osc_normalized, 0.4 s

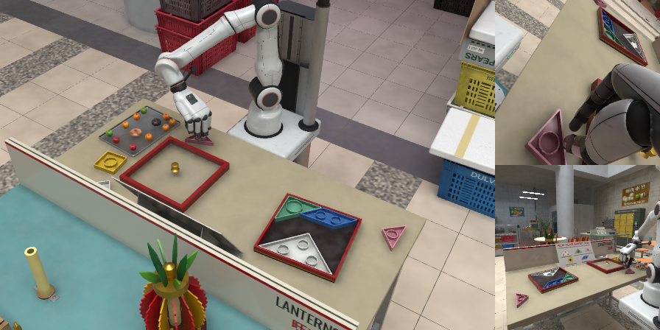R 368 -106 56, 0 0 -100, 14 99 0, 0, tips 21 52 177, 23 81 178, 8 62 105, -14 57 94, -30 55 84. Base. Camera 1650 963 1348, -63 -41 -66, -56 83 2

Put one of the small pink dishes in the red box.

[-0.136, 0.015, -0.079, 0.000, 0.002, -0.013, 1.00, 0.000, 0.000, 0.000, 0.000, 0.000, 0.000, 0.000, 0.000, 0.000, 0.000, 0.000, 0.000, 0.000, 0.000, 0.000, 0.000, 0.000, 0.000]
